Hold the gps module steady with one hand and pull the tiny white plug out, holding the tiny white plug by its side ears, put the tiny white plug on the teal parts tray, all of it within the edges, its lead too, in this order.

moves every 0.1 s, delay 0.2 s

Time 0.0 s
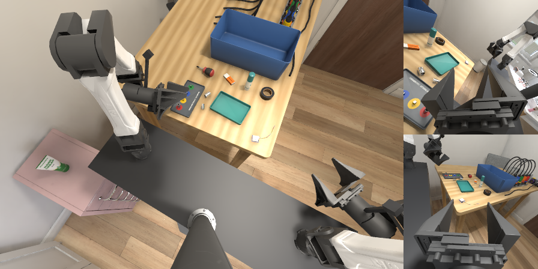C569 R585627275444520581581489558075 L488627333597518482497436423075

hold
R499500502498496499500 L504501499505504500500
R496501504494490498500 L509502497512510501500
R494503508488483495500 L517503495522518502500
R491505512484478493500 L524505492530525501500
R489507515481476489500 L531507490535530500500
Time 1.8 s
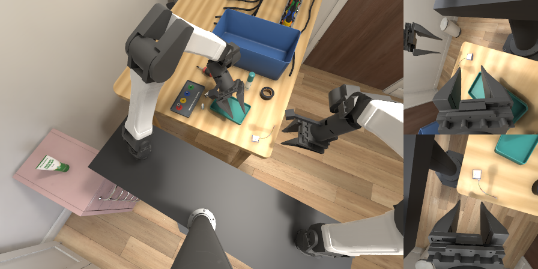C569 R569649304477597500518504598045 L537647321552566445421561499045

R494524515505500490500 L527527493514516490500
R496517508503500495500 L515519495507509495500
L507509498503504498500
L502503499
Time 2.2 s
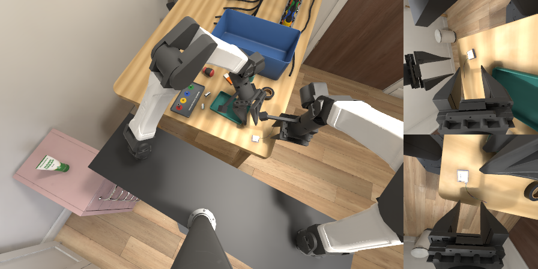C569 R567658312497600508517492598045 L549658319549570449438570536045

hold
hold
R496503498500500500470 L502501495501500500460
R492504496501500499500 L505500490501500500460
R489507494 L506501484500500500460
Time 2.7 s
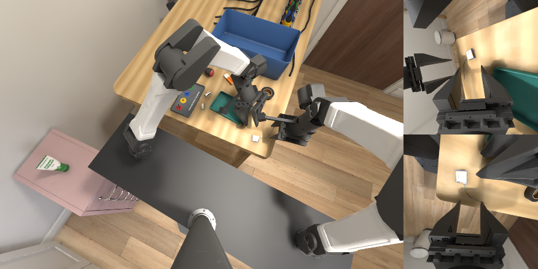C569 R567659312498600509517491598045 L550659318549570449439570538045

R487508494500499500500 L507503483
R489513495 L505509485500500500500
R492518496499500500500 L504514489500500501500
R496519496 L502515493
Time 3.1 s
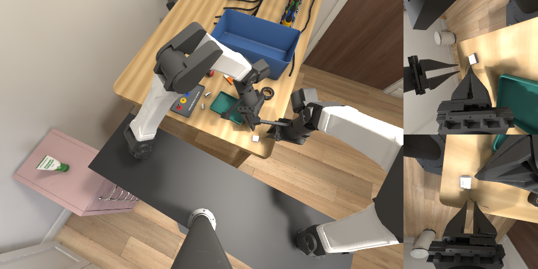C569 R563662310498600509516491598015 L552660313549571449439570537000

R498514497 L500514497
R500508498
L499506498
hold
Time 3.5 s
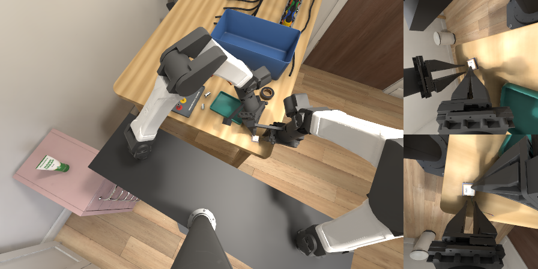C569 R561668309498600509516492598015 L554664310549571449439570537000

hold
hold
R500504502499501500500 L504504496500500500500
R500506505499501501500 L508505493
R498508503 L505508493
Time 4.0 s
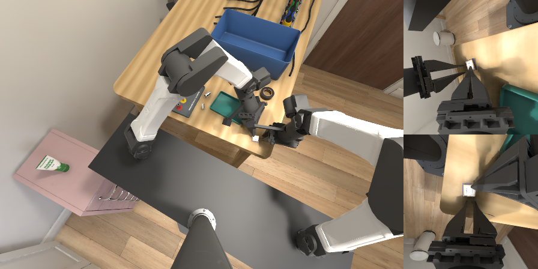C569 R561668309498600509516492598015 L554665310549571449439570537000

R497508500 L500510496501500501500
R498506500 L494517500503500504500
R498507500 L489526502505500507500
R495507501500500501500 L484536504507499510500
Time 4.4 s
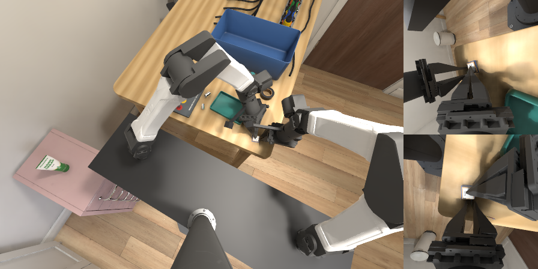C569 R560670310497600508517493598015 L555667308549571449439570538000

R492505502500500502500 L478546506509499514500
R488505503501499503500 L473554507511499517500
R483504504501499504500 L468561508513499519500
R483503504501499504500 L467562510513499519500
R480503504502498505500
R480503504502497506500
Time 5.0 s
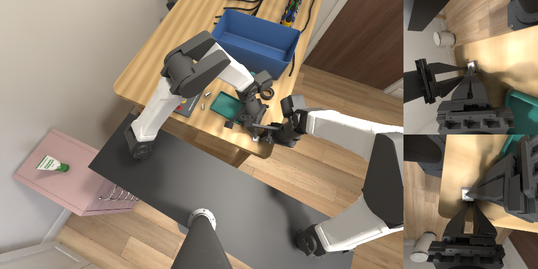C569 R559670310497600508517493598015 L555667308548571449438569538000

R480503504
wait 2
R480503504502497506496
hold
R480502506503498506497
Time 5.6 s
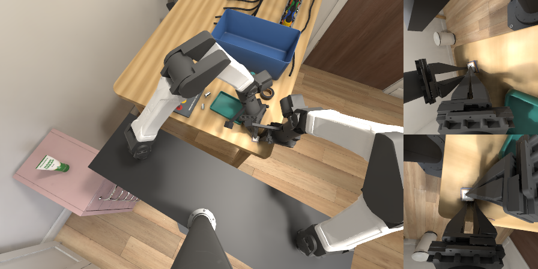C569 R559670310497600507518493598013 L555667308548571449438569538000

hold
R480502505502497507497
hold
R480502505
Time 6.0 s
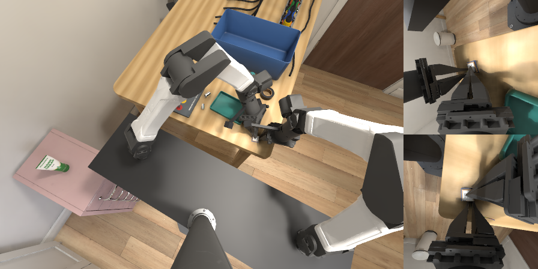C569 R559670310498600508517493598007 L555667308548571449438569538000

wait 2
R490500502501498505500 L466562509514499520500
R499498499500499502500 L464563509513499521500
R505499498499500499500 L462564509
R508500496499501497500 L461564508513499522500
R512502494498501496500 L460565507514499523500
R517503492497502494500 L458565507
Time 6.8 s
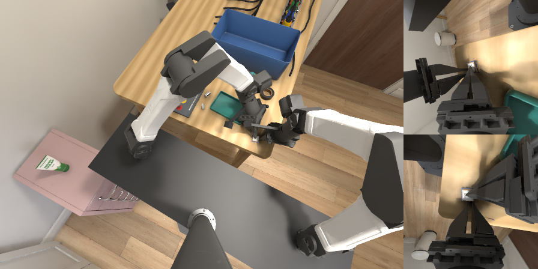C569 R560670310499600508518493598007 L555667308549570448439570537000

R522503490496502492500 L456565508514499524500
R527504488495503490500 L455566506513500525500
R533503486
R538500486
R526500488496502493500
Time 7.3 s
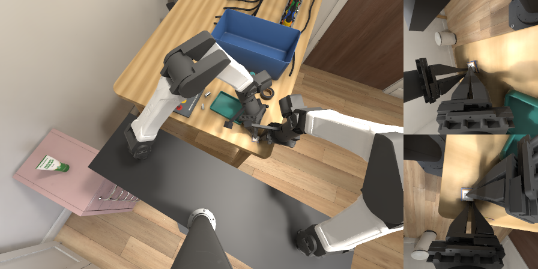C569 R561670310501600507518493598007 L555667308549570448439570537000

R511501492
hold
hold
hold
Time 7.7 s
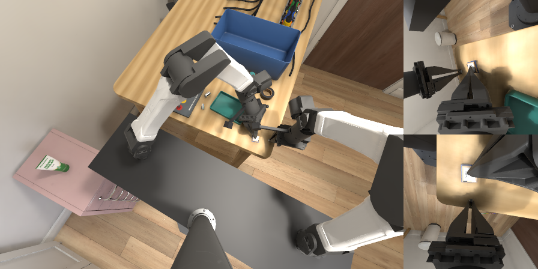C569 R570670307507600504520494598007 L555667308549570448439570537000

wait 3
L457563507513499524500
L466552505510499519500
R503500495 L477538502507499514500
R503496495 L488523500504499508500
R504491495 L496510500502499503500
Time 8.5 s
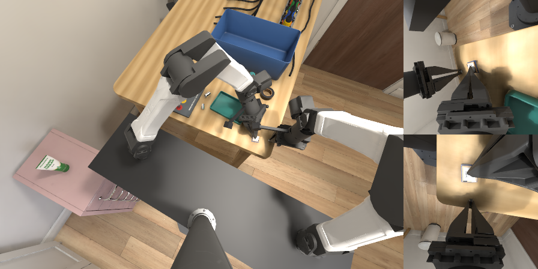C569 R569670307507600504520494598007 L555667308549570448439570537000

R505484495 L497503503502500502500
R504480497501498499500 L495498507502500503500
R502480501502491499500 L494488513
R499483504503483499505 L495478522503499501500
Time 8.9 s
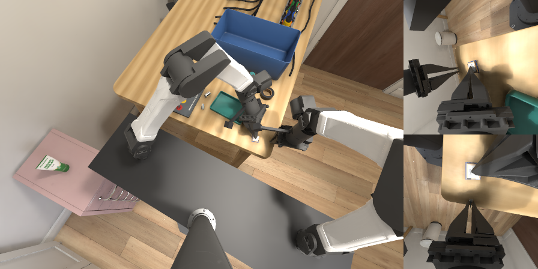C569 R570667305508600502520496598007 L555666308550569448440571536000

R494483510504473499500 L493472525503493499500
R488481515506466500505 L489471523503487499540
R479480521507462500500 L478468526502483500540
R473482524506461499500 L469464531501482500540
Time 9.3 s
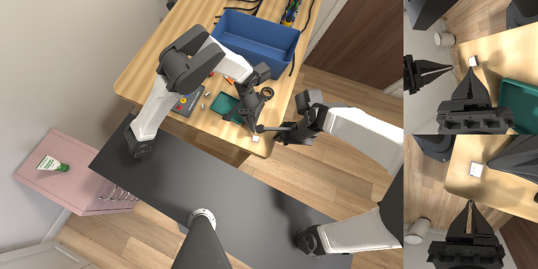C569 R569661306507600507498493600007 L552659314549570449437569535000

R468487527506461499500 L462463535500482500540
R466490529507462498500 L460464534500484500535
R463493532507462498500 L458467534500486501500
R460495535508462497500 L458469534500487500500
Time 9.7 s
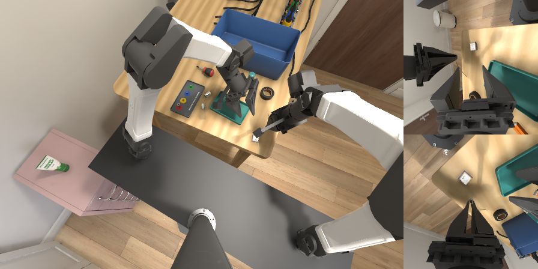C569 R559653316501598519449484584007 L542646326560571463431569520062

R460498535508463497500 L458473535499487500500
R462501531508467497500 L461478534499488500500
R470505524506474497500 L468487528500491499500
R478508517504482498500 L476494521501493499500
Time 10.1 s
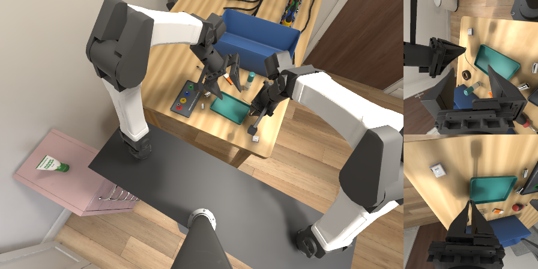C569 R545651329492596528413480546007 L525634340566571475428569506075

R487507510502490499500 L487497513
L495498505
hold
L501498500500500499500
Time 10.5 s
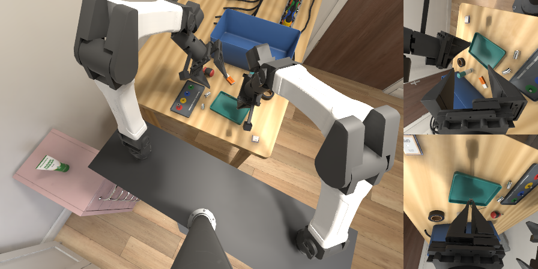C569 R536653337487594531404480520007 L515631349568572482427569499075

R498500501
hold
R499502501
R501507503
R502515504 L500498500
R503525504
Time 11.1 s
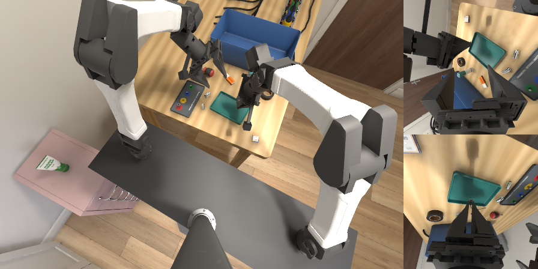C569 R536653337487594532404480520007 L515631349568571482427569499075

R504531503
R504530502
R503526501
R501520500
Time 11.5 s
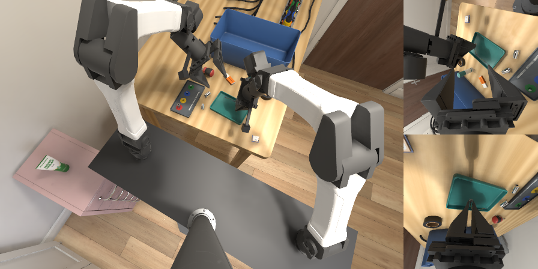C569 R537662339487594532404480519007 L514631349568571482427569499075

R500515500
R501510500
R501506499499500500510
R502504499
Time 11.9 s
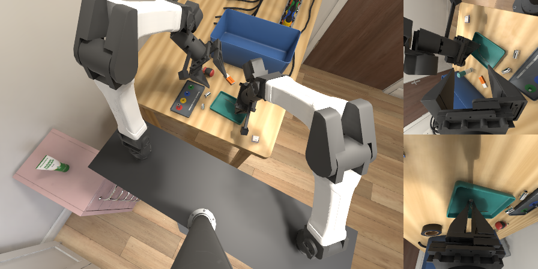C569 R537668340487594532404480519007 L514631349568571482427569499075

hold
hold
R501504498
hold
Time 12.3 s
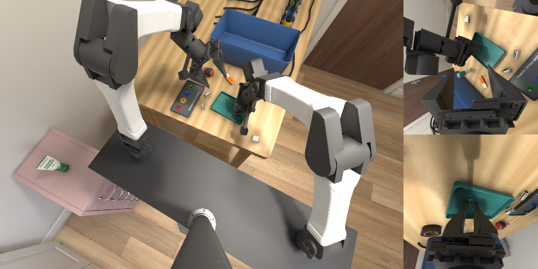C569 R537668340487594532404480519017 L514631349568571482427569499075

hold
R502498497
R502491496
R504478493
R505465492500499500540
R506453489502500500540
R507449486502500501540
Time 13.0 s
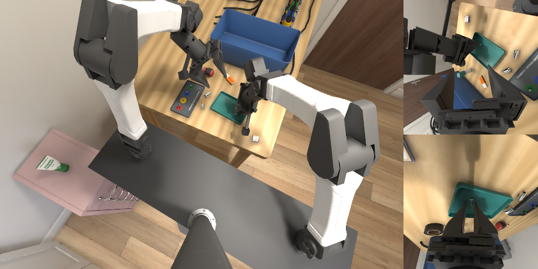C569 R538664337487595530404481520021 L514631349568571482427569499075

R508452484501500501519
R508460483
R506470484
R503477489
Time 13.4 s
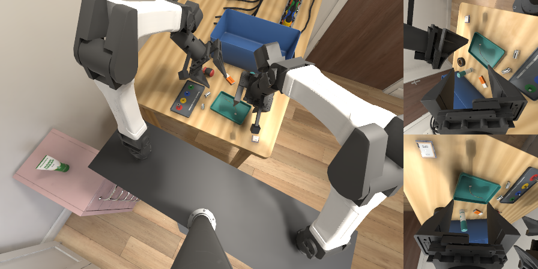C569 R541645332487594532404480519075 L514631349568571482427569499075

R501485494
hold
hold
hold
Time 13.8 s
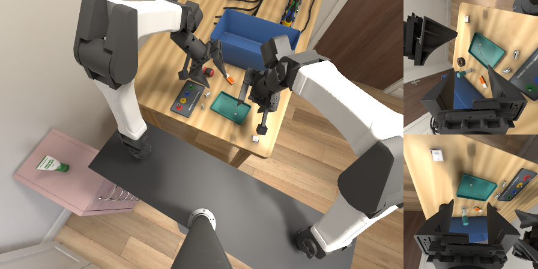C569 R542639328487594531404480519075 L514631349568571482427569499075

hold
hold
hold
hold
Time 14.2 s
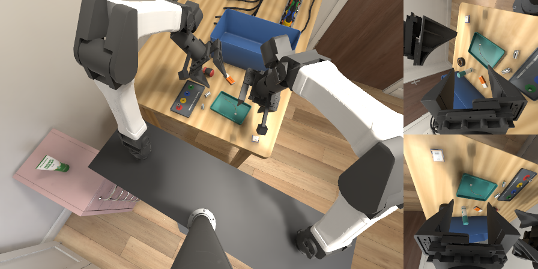C569 R542639328487594531404480519075 L514631349568571482427569499075

hold
hold
hold
hold
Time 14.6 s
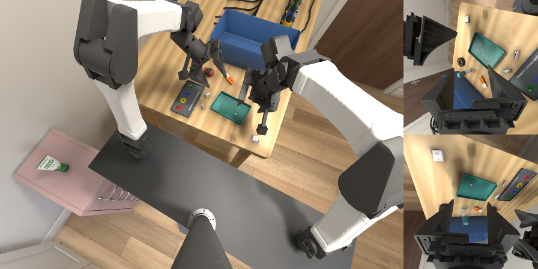C569 R542639328487594531404480519075 L514631349568571482427569499075

done
